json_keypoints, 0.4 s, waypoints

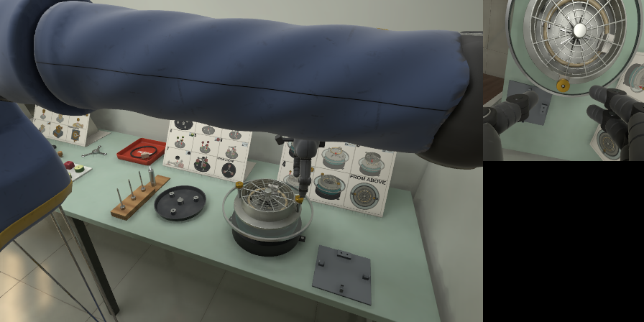R 535 -623 242, 4 -3 -100, 97 23 3, 70, tips 0 -47 176, 15 45 178, -15 46 178. Base. Camera -155 -699 725, 79 31 -53, 37 -93 0
{"arm": {"points": [530.2, -619.7, 362.0, 491.1, -633.5, 240.7, 578.6, -612.8, 243.5], "thumb": [0.0, -47.0, 176.5], "index": [15.2, 45.4, 178.0], "middle": [-15.2, 45.5, 178.1]}, "base": [0.0, 0.0, 0.000]}

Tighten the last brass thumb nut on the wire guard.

{"arm": {"points": [504.8, -599.3, 413.6, 504.7, -644.9, 293.8, 588.1, -620.3, 318.4], "thumb": [0.0, -47.6, 177.0], "index": [15.2, 44.9, 178.3], "middle": [-15.2, 45.6, 177.7]}}
